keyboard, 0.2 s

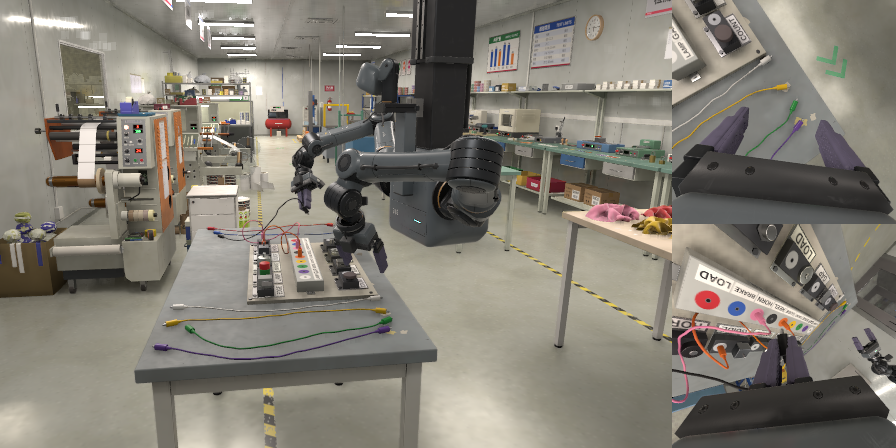R -113 396 1844, 7 72 -69, 79 -46 -40, 13. L 76 408 1224, 28 87 41, 83 0 -56, 94. Base. Camera 1408, 0 24 97, 100 -1 0

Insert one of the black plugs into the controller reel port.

R> a5 s26 k2 q6 j6 x13
